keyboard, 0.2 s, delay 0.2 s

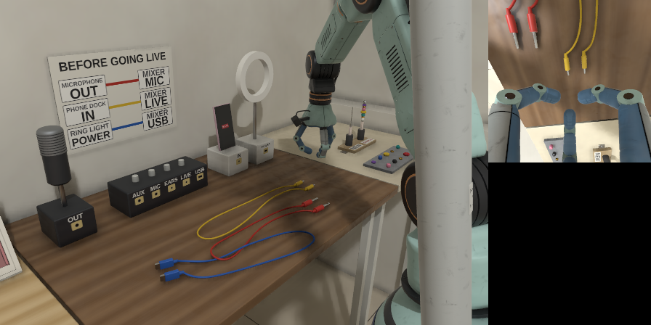R 206 394 1030, 1 100 -1, -14 1 99, 27, tips 0 -23 133, 18 11 133, -18 11 133. Base. Camera 493, 0 38 93, 100 0 0

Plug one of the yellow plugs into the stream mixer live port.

> a10 f16 w4 e11 x1 thumb 0 1 0
